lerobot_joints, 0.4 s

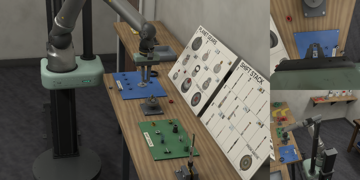R joints -31 27 17 101 -10 53 51, 405 359 75, 0 0 -100, 2 -100 0, 14. Torso joints 515. Base. Camera 2030 -78 865, -87 21 -45, 22 98 3
{"j1.pos": -31.4, "j2.pos": 27.0, "j3.pos": 17.0, "j4.pos": 100.9, "j5.pos": -9.5, "j6.pos": 53.3, "j7.pos": 51.4, "grip.pos": 13, "t1.pos": 515.5, "forward.pos": 0.0, "left.pos": 0.0, "turn_left.pos": 0.0}

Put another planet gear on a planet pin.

{"j1.pos": -27.0, "j2.pos": 35.3, "j3.pos": 15.2, "j4.pos": 82.3, "j5.pos": -9.8, "j6.pos": 63.5, "j7.pos": 43.1, "grip.pos": 0, "t1.pos": 515.4, "forward.pos": 0.1, "left.pos": -0.2, "turn_left.pos": 0.0}
